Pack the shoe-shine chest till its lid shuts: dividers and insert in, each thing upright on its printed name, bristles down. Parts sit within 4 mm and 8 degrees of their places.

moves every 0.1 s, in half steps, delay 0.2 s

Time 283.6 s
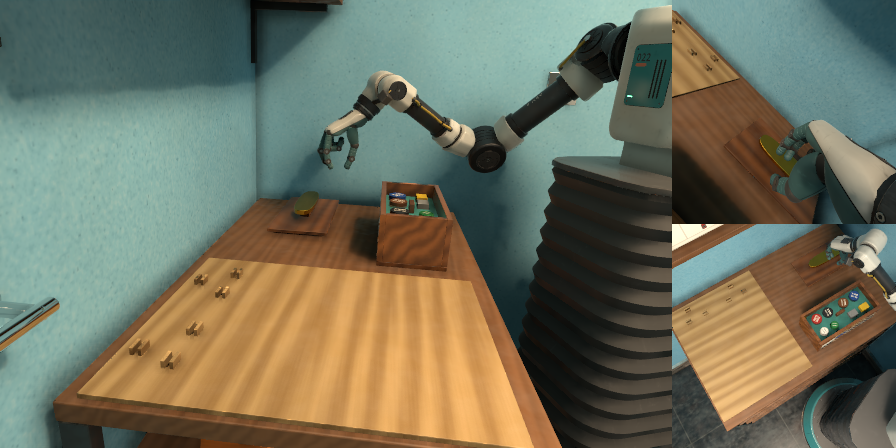C520 R505565539499600495401499488027t515525624i523568626m506567625r490540566l479539559e601552547

hold
R491504508500504500500t500494500i500506499m500506500
R475514517502510499500t500482500i500518499m500518500
R460522527504516499500t500479500i500521500m500522501
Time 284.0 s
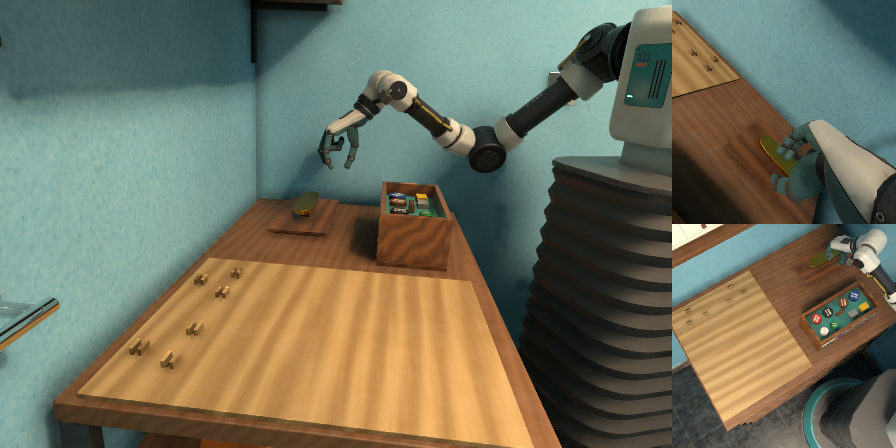C520 R505565538499600495401499488027t515525624i523568626m506568625r490540566l479539559e601552547

R448530535506518501500m500516500
R439534539504522499500
R440536541506522498500
R456538531506518501500
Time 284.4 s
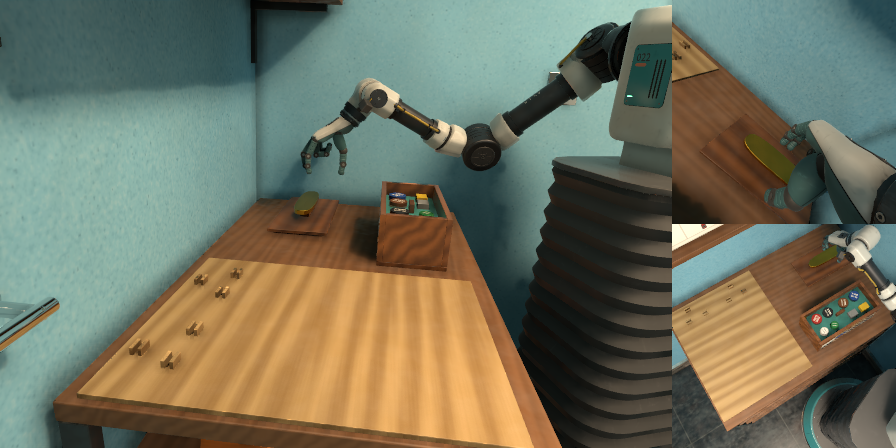C520 R495571545500600497400500500070t515505624i523589626m506590625r490540566l479539559e596550542

R472540520504512502500
R488534510503506500500
R497524503
R502512499501502502500
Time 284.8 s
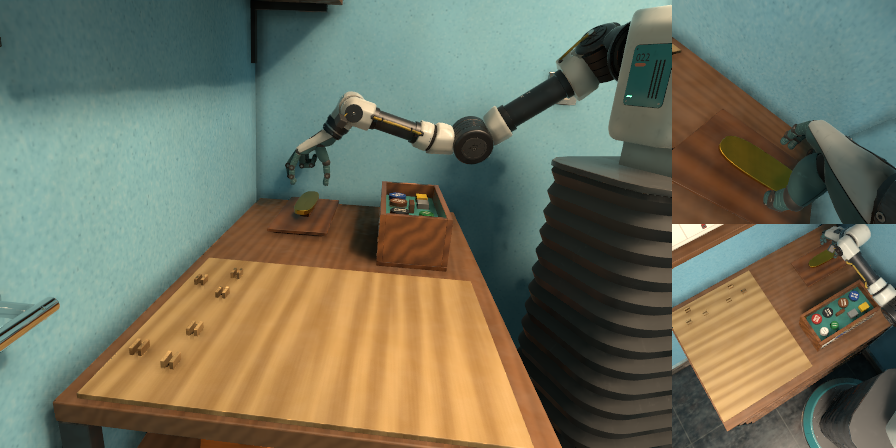C520 R486580552501600499401501511072t515503624i523590626m506591625r490540566l479539559e588545536

hold
hold
hold
R502508499
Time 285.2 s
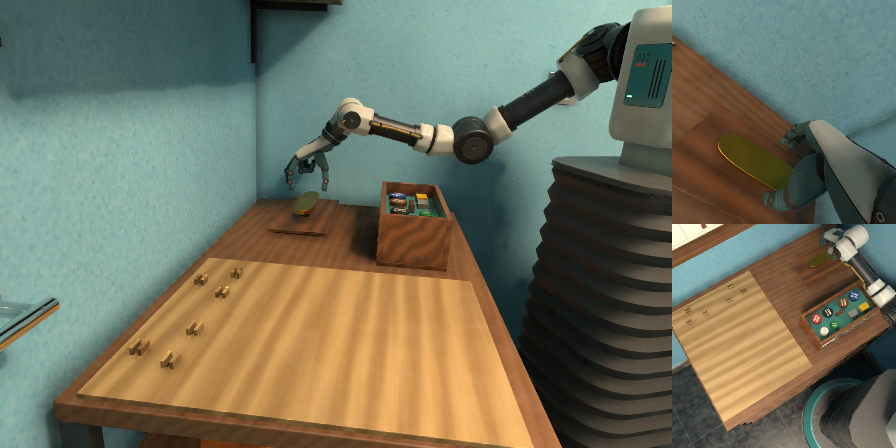C520 R486583552501600500401501512072t515503624i523590626m506591625r490540566l479539559e587545535

R500522500
R500534500
R502536499501502502500
R503530497
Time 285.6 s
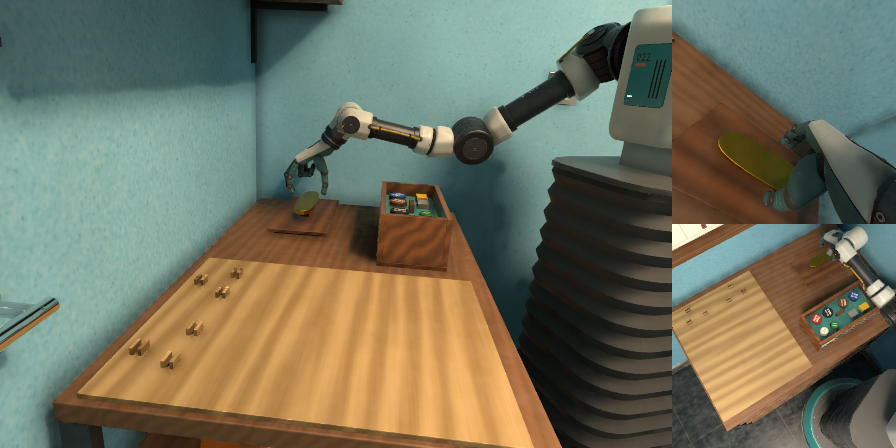C520 R485587552501600500401501512072t515503624i523590626m506591625r490540566l479539559e587545535

R503520497
R503506500
hold
hold
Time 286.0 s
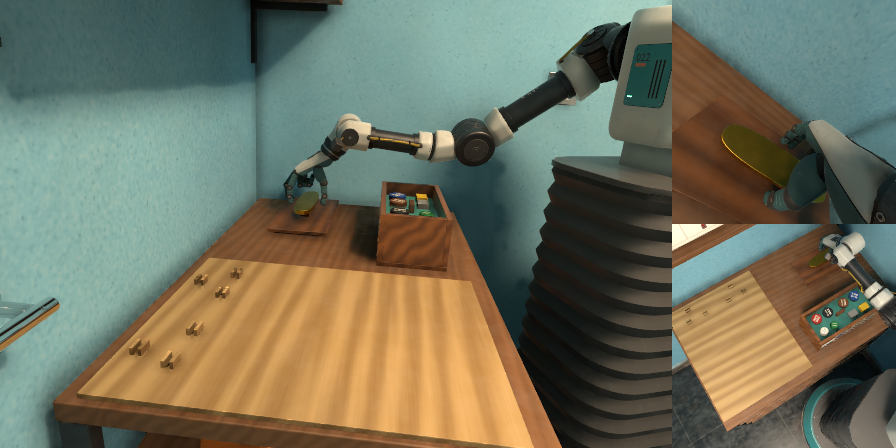C520 R485594552501600500401501513072t515503624i523590626m506591625r490540566l479539559e588546533

hold
hold
hold
hold
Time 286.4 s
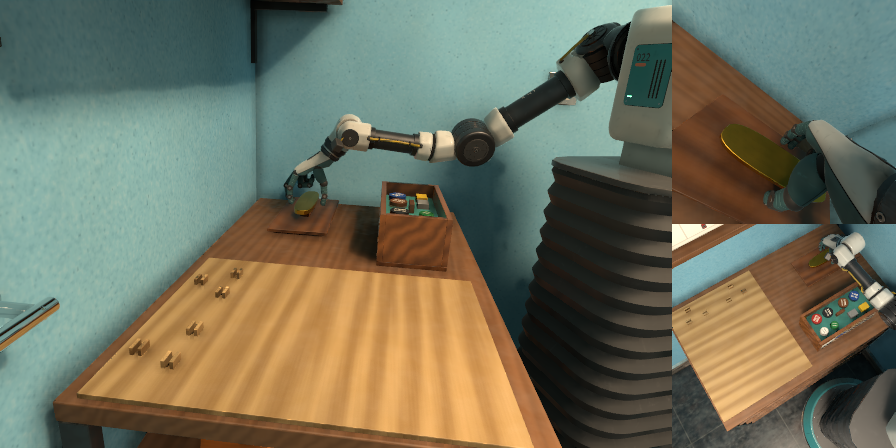C520 R485594552500600501401500513072t515503624i523590626m506591625r490540566l479539559e588546533

hold
Rt500505500i500496500m500495500
hold
Rt500505500i500496500m500495500
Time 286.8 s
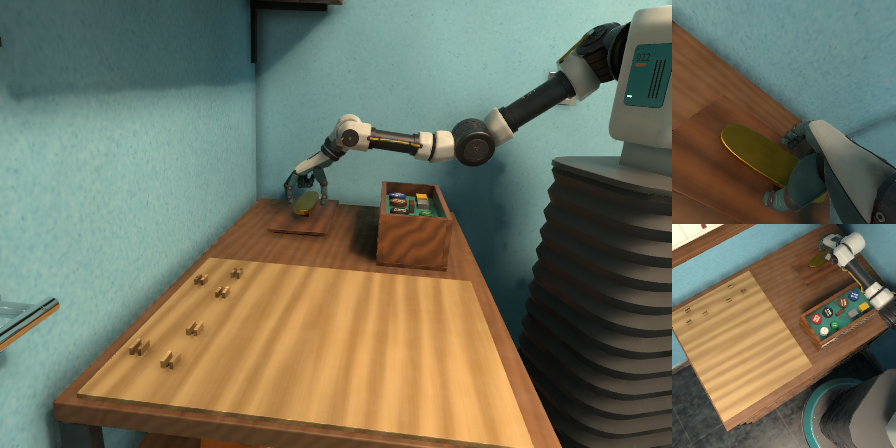C520 R485594552500600501401500513072t515503624i523590626m506591625r490540566l479539559e588546533

Rt500505500i500496500m500495500
Ri500496500m500495500
Rt500504500i500496500m500495500
Rt500504500i500495500m500495500
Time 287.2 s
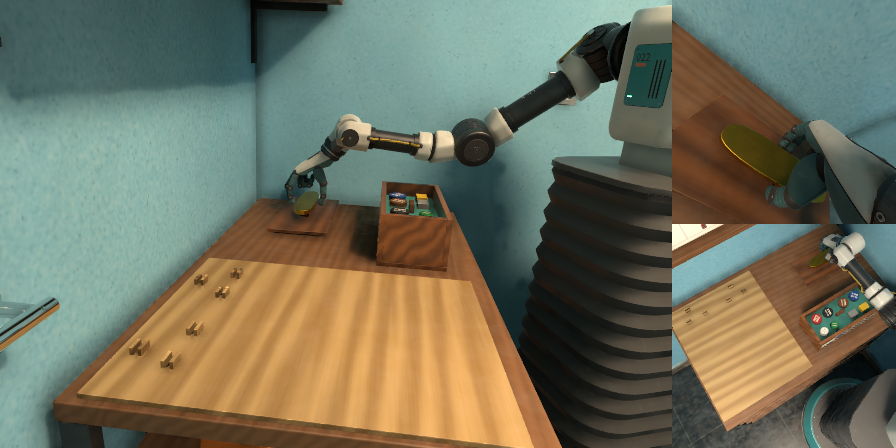C520 R485594552500600501401500513059t515510624i523584626m506583625r490540566l479539559e588546533

Rt500504500i500495500m500495500
Rt500504500i500495500m500495500
Rt500499500i500495500m500501500
Rt500505500i500498500m500498500r500501499
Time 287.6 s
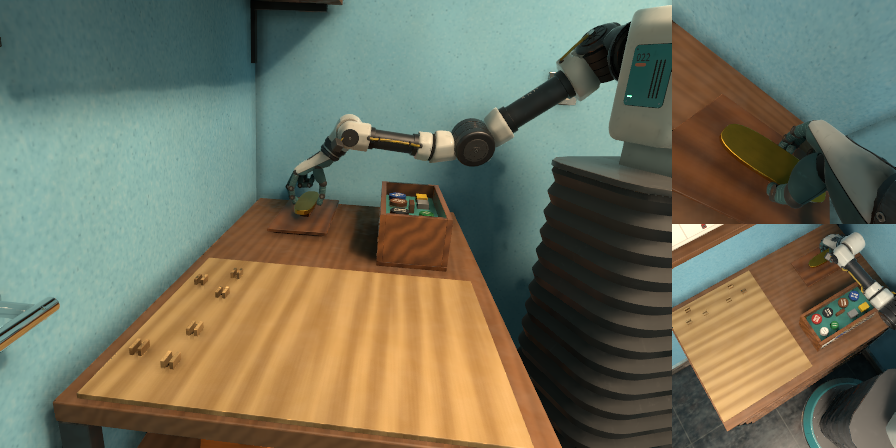C520 R485594552500600501401500513050t515514624i523579626m506578625r490540566l479539559e588546533

Rt501516498i500493499m500492498r500500498l500501498
Rt502527495i499488498m500487497r500500497l500500497
Rt502529493i499486497m500486496r500500497l501500497
R503486497t502530493i499484497m500484496r500500497l501500497
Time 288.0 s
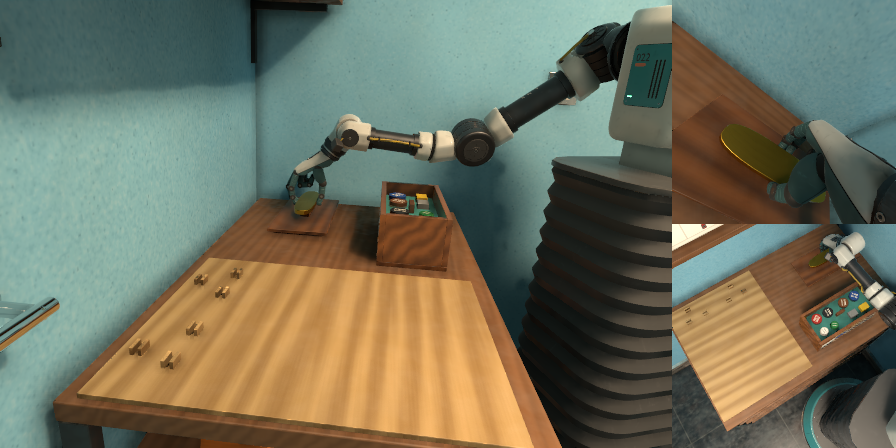C520 R485594552500600501401500513047t515515624i524577626m506578625r490540565l479539558e588546533

R503470497r500500497
R509444498r500500497l500500498
R522424495r500500497l500500498
R538412490
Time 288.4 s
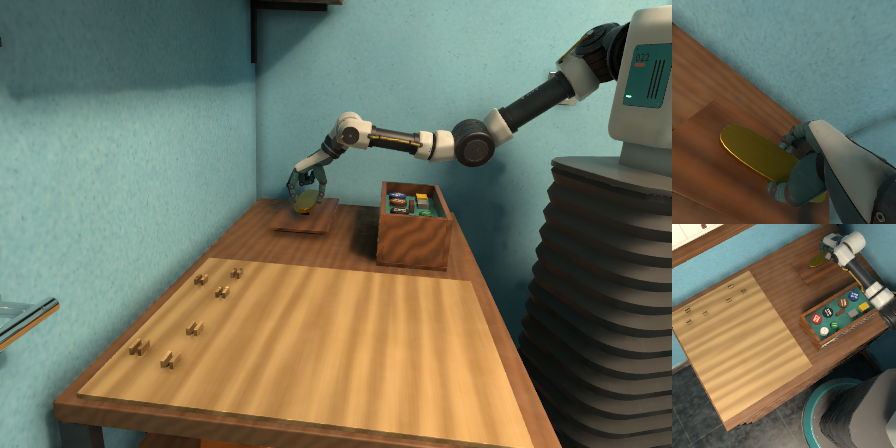C520 R485591552501600500401501513046t515515625i524576626m507577625r491540561l479539555e588546534

R548410486500500497500r499501497l500501498
R553410485
R551416484500498497500
R547422488500498497500
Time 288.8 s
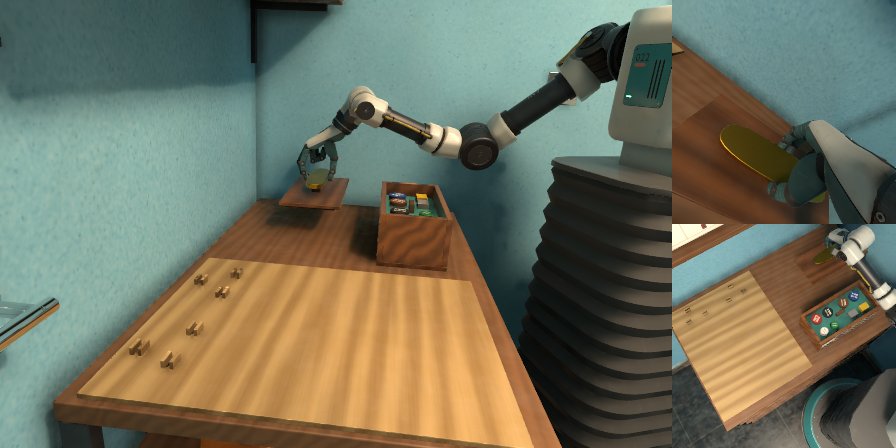C520 R494574550501600501401501514046t515515625i524576626m507577626r490540558l479540552e593549539

R542432489500500497500t503531492r500502499l500501499
R534446491500500497500
R524460491500500497500
R513472494
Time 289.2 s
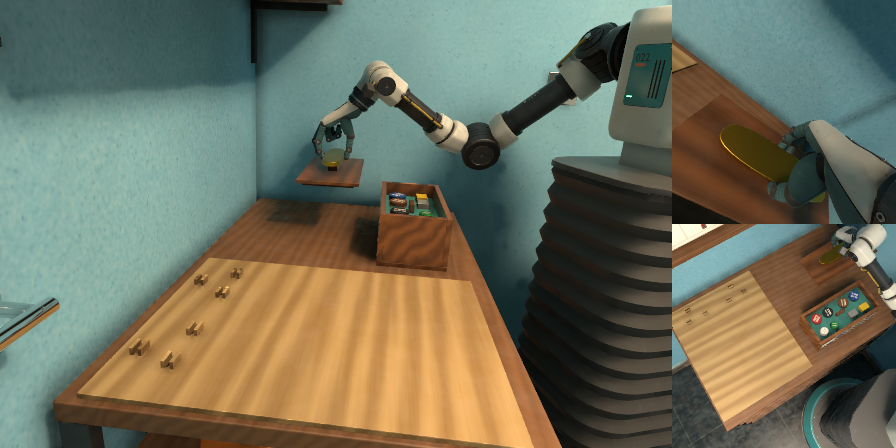C520 R503559548502600502401502513046t515515625i524576626m507577626r490542557l478541551e596550544

R507484496
hold
hold
hold
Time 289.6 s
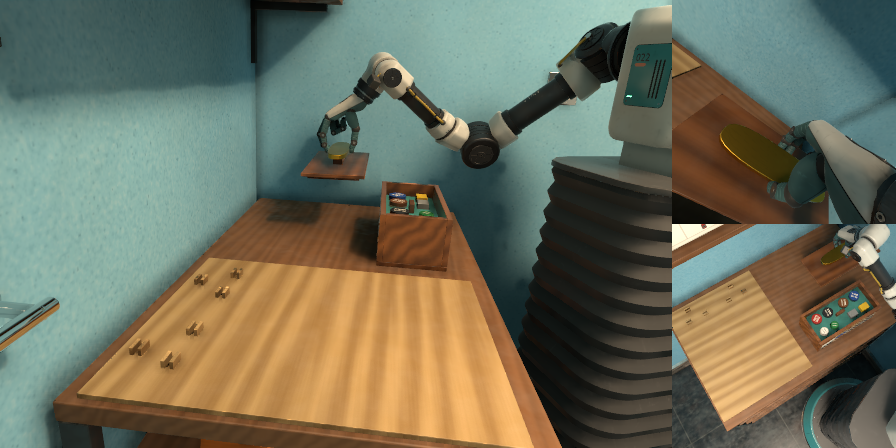C520 R505556547503600502401503513046t516516625i524576626m507577626r490542556l478541551e596549544

B498502500
B494509500
B487518500
B480527501
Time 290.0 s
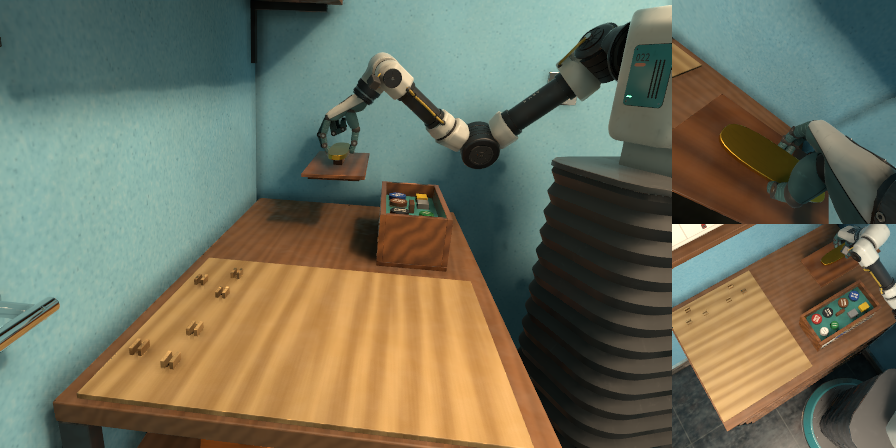C520 R506556547503600502401503513046t516516625i524576626m507577626r490542556l478541551e596549544

R511486491 B475534501
B472539501
B469543501
B468544500
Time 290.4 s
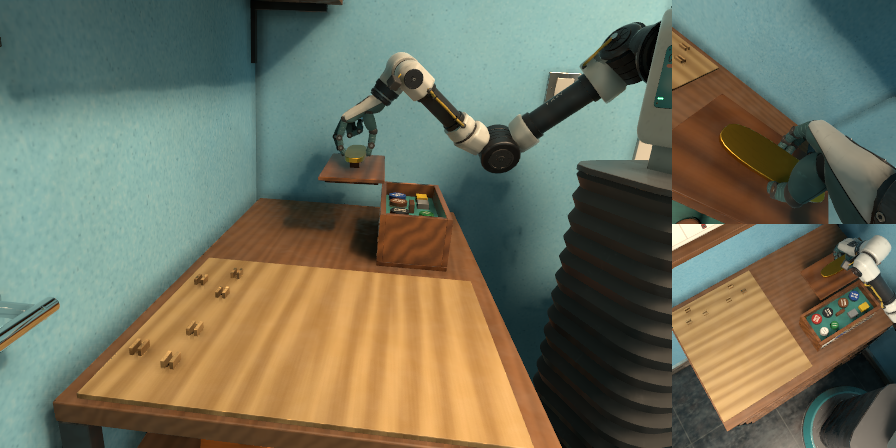C520 R518555536503600502401503513046t516516625i524576626m507577626r490542556l478541551e606549535

B470541500
B473538501
B477532501
B482524500
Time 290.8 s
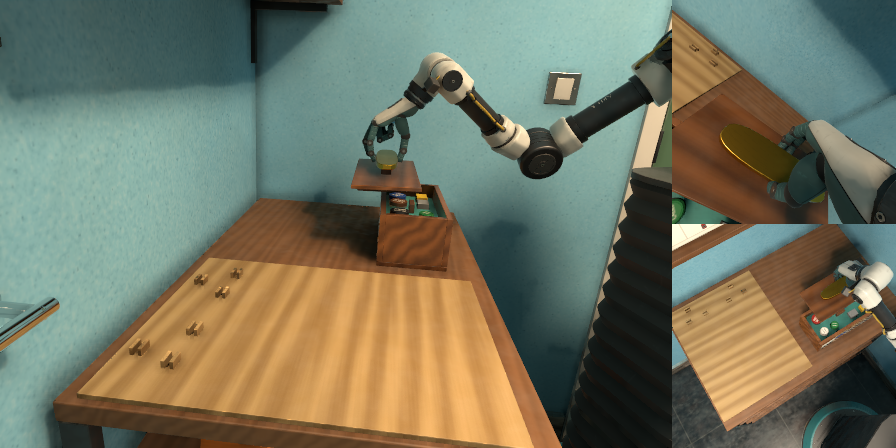C520 R535556520503600502401503513046t516516625i524576626m507577626r490542556l478541551e623549520

B488516500
hold
hold
Rt504530492i498485497m499485495r500501499
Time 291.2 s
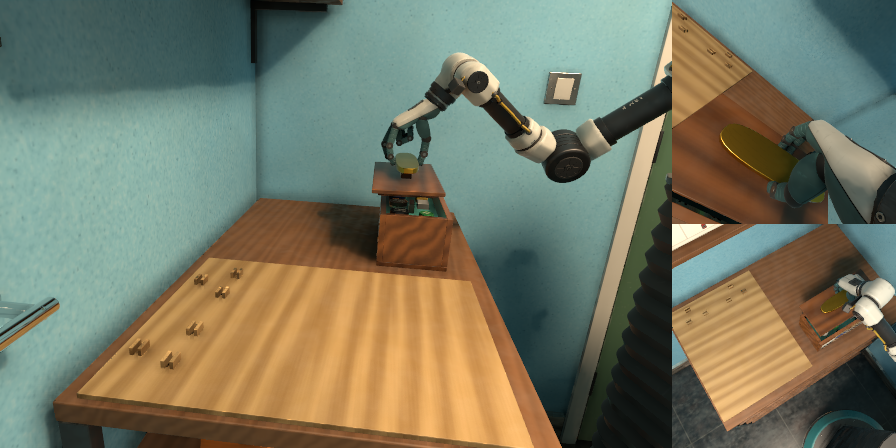C520 R544555513503600502401503513046t516516625i524576626m507577626r490542556l478541551e633549511

hold
hold
hold
hold
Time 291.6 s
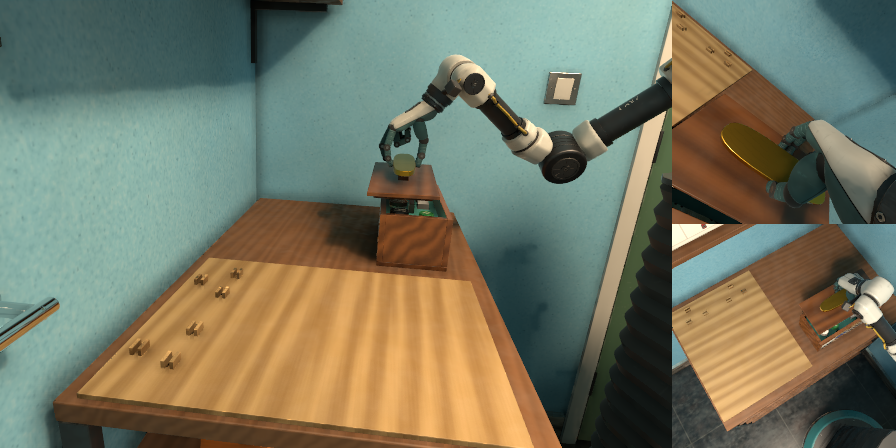C520 R543556514503600502401503513046t518516625i524577626m506576625r490543556l478541551e633549511

Rt500530493m499486496
hold
hold
R515494493
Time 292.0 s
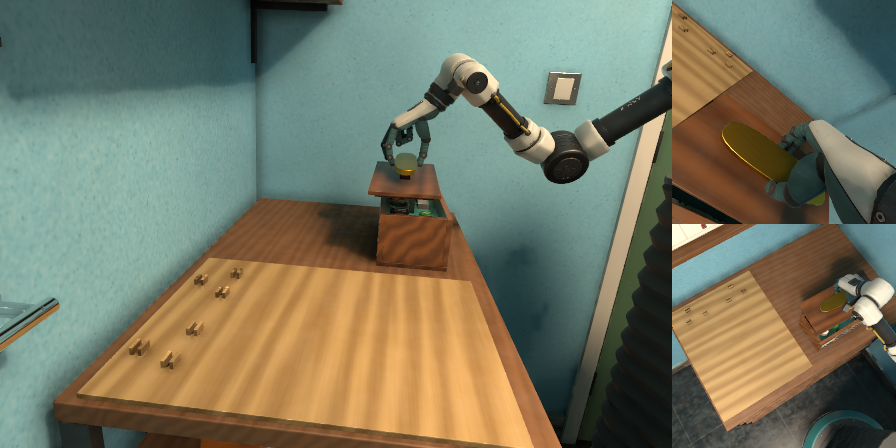C520 R543556513503600502401503513046t517516625i524577626m506576625r490543556l478541551e634549511

R528496490502500499500
R534504491500500497500
R531512490
R521516494
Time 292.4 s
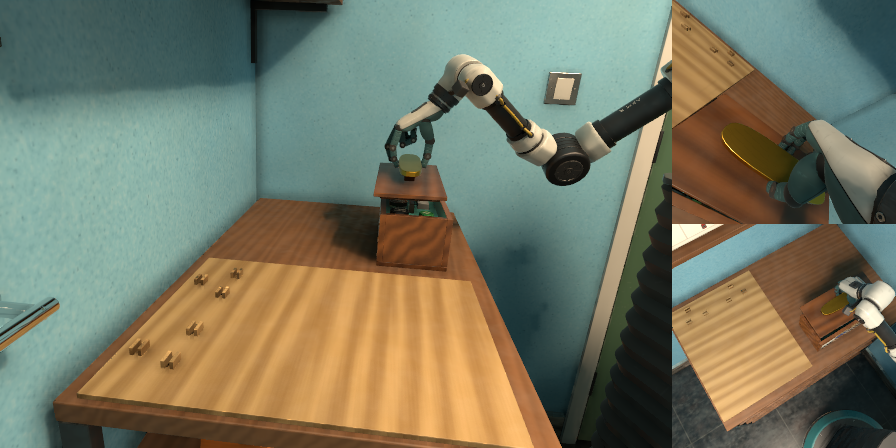C520 R547557512504600502401503513046t517515625i523577626m506576625r490543556l478541551e635550511

R509514495
R503504497
Rt500530492m500486496
hold
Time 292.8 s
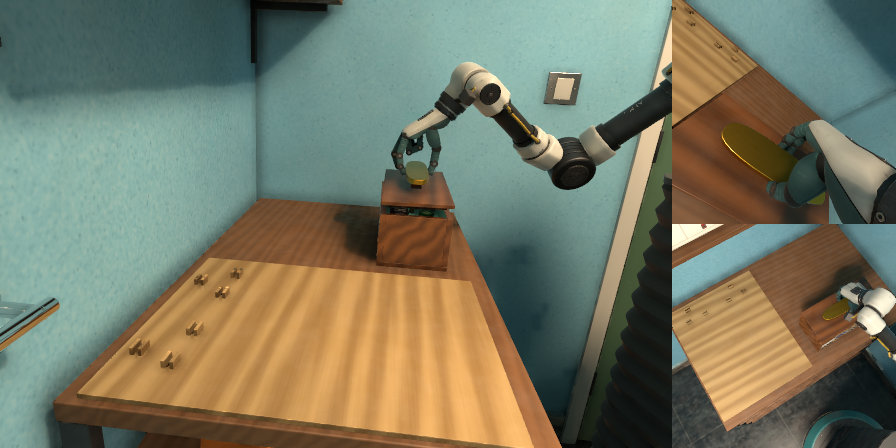C520 R550561511504600502401504513046t517515625i523577626m506576625r490543556l478541551e640553513

hold
R503498500499498498500
R503502500496496498500
R503506500497496500500
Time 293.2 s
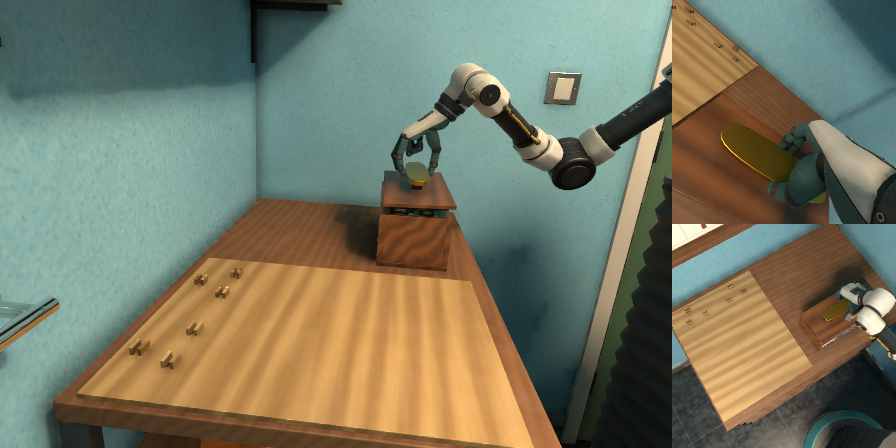C520 R550561511504600502401504513046t515516624i523577626m506577625r490543556l478541551e640553513

R502504499
R496500495
R492496491
R496498493500500503500
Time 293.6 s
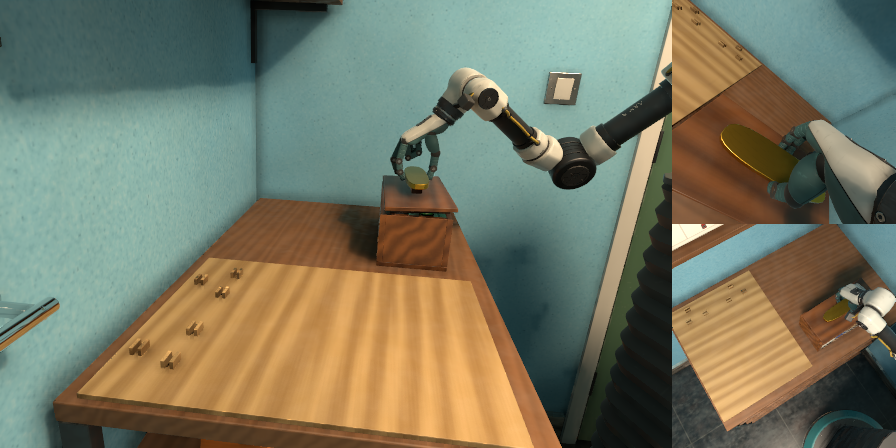C520 R550564511505600500401505510046t515516624i523577626m506577625r490543556l478541551e641553515

R504504499497500505500
R508506501498500507500
R507506499
R504500499
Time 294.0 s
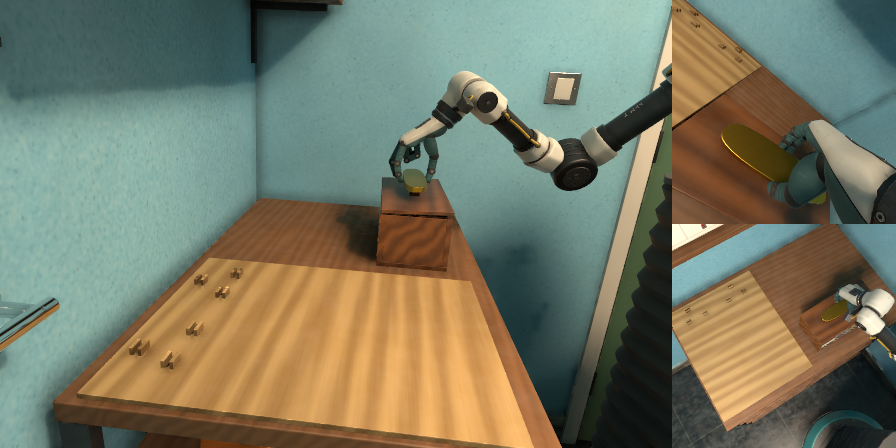C520 R549565511503600499401503511046t516516624i523577626m506577625r490543556l478541551e642554514

R504496499498498501500
hold
hold
R503500497t500523495i499488498m500489497
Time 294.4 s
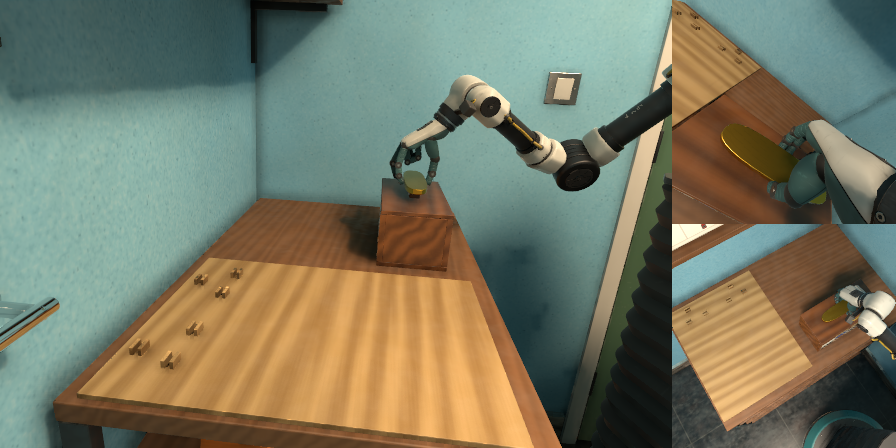C520 R549566511501600499401501510046t516516624i523577626m506577625r490543556l478541551e644555516

Rt500508499i500496499m500496499
Rt500499500i500501500m500501500
Rt500497500i500503500m500503500
Rt500495500i500505500m500505500
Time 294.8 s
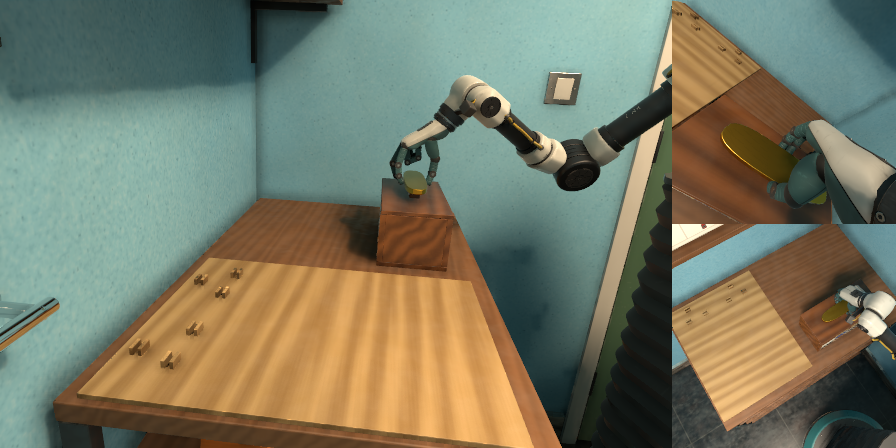C520 R549566511501600499401501510047t516515624i523578625m506577625r490543556l478541551e644555516

Rt500484500i500516500m500516500r500498504l500500503
Rt499480500i500520500m500520500l500499503
Rt499485500i500514500r500498507l501498506
Rt499495499m500506499l500499504
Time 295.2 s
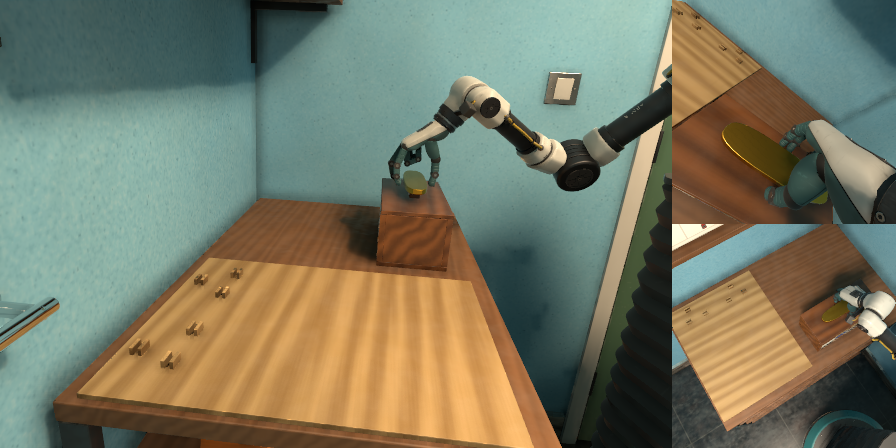C520 R549567511501600498400501510071t516504625i523590626m506589626r490542558l478541552e644555516

Rm500501500r500500504l500500503
R502492499r500500502l500500502
R502476499r500500502
R504458499
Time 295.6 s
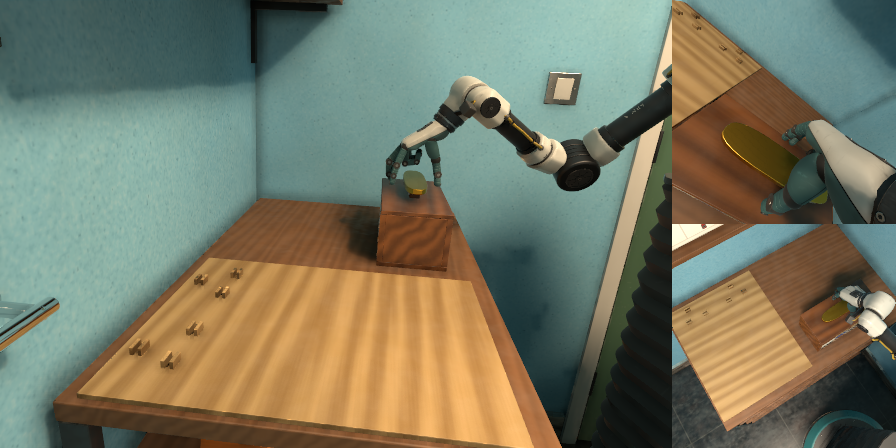C520 R549567511501600498400501510090t515495624i524599626m506599625r490541564l478540557e644555516

R511440501r500500501l501500501
R523430502
R539426507
R552430510
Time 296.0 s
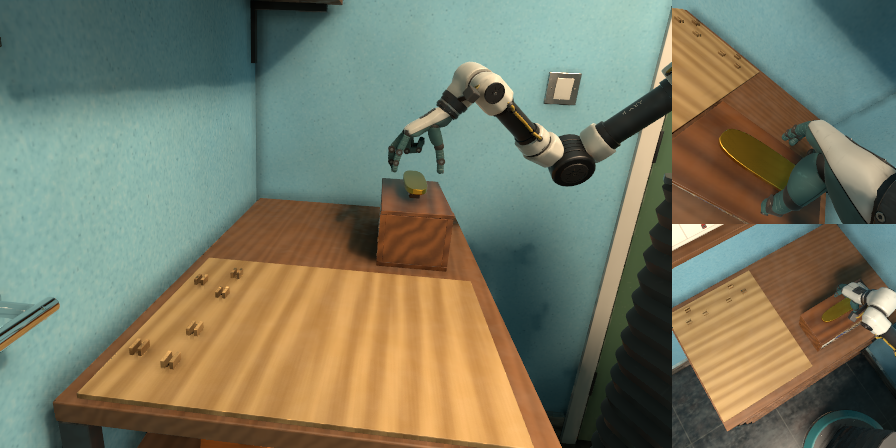C520 R551557511501600499400501510090t515494624i524599626m506599626r490540565l479539559e642552518

R559436512
R556446511
R542460507
R530472502
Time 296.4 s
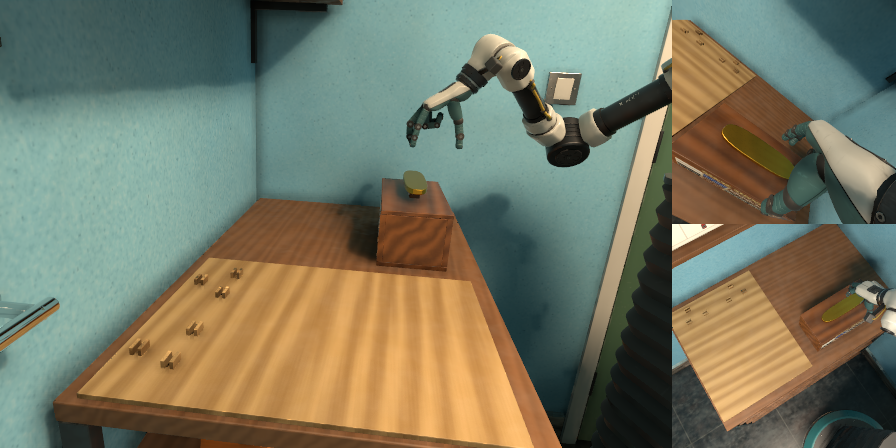C520 R561544514500600499400500510090t515494624i524599626m506599626r490540566l479539559e646543532

hold
R503494497
R499498496
hold
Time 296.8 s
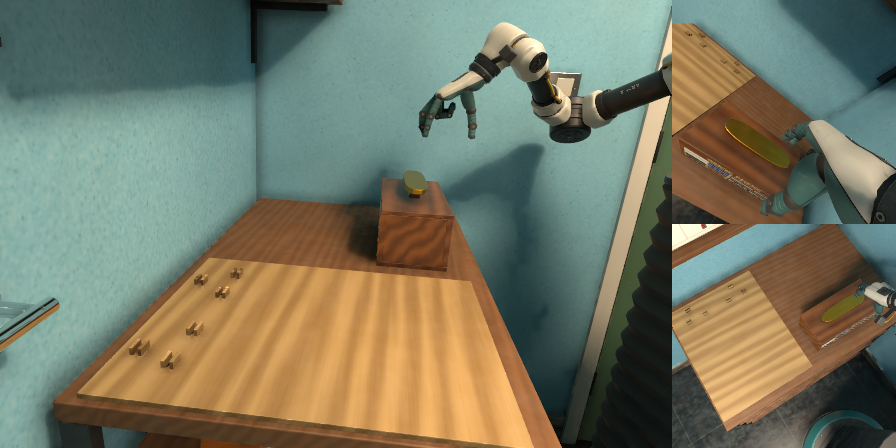C520 R567539515501600499400501510090t515494624i524599626m506599626r490540566l479539559e652531546

hold
hold
hold
R500496497
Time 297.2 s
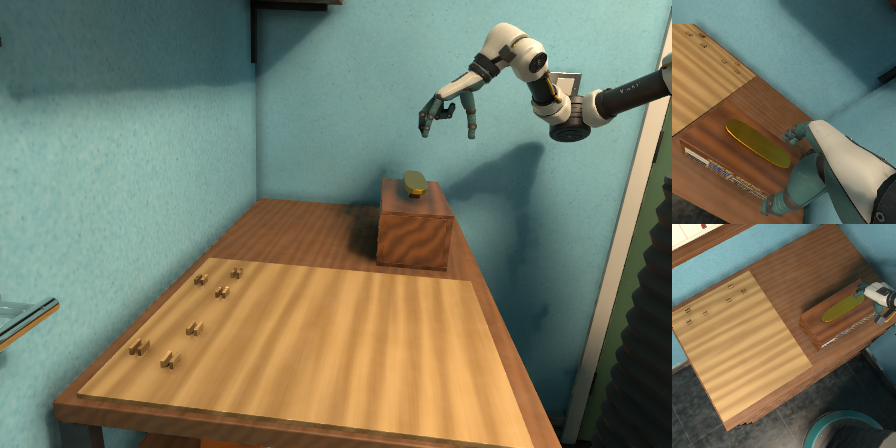C520 R567539515501600498400501510090t515494624i524599626m506599626r490540566l479539559e653530547

hold
hold
hold
hold
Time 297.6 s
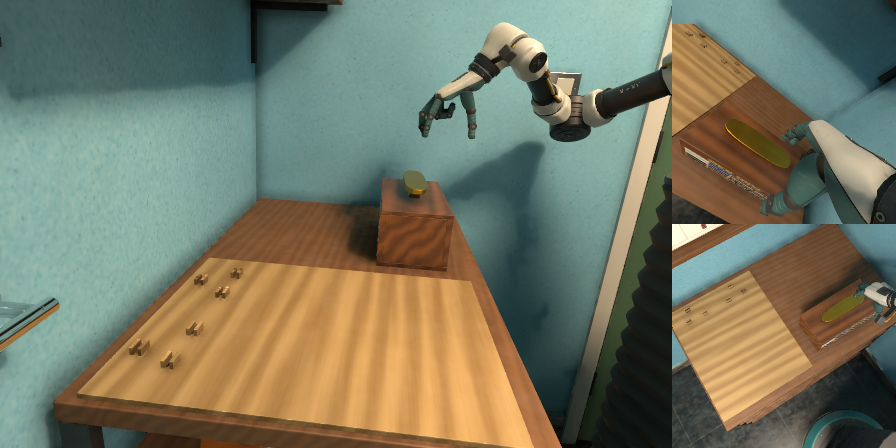C520 R567539515501600498400501510090t515494624i524599626m506599626r490540566l479539559e653530547

hold
hold
hold
hold
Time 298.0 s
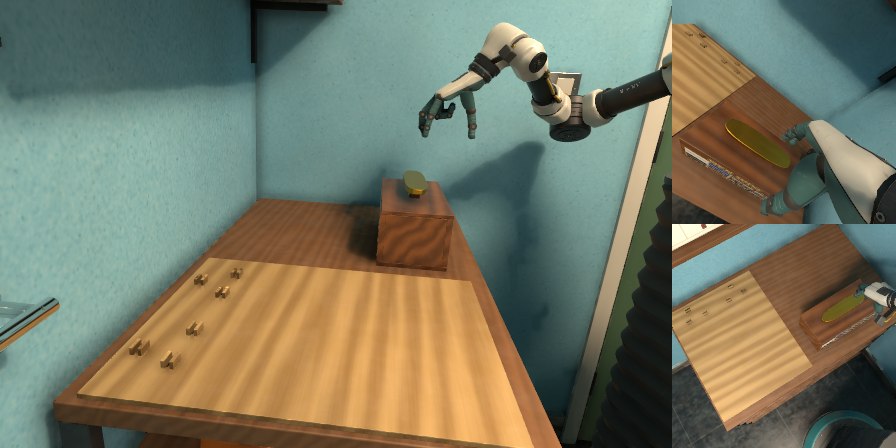C520 R567539515501600498400501510090t515494624i524599626m506599626r490540566l479539559e653530547

hold
hold
hold
hold
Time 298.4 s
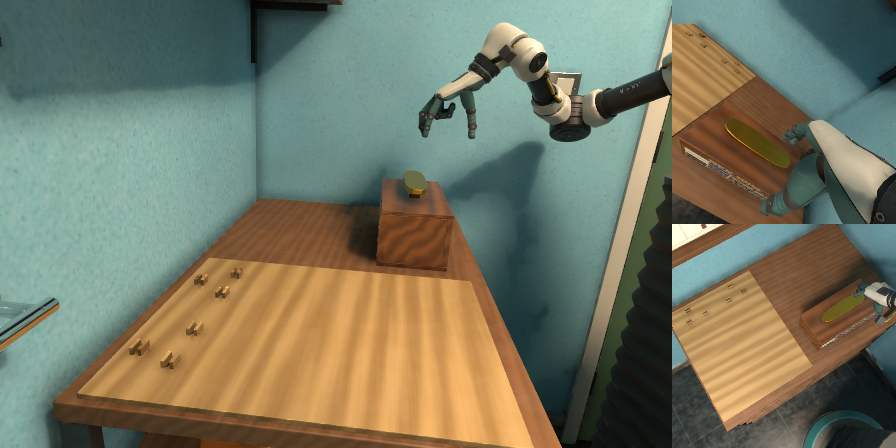C520 R567539515501600498400501510090t515494624i524599626m506599626r490540566l479539559e653530547

done
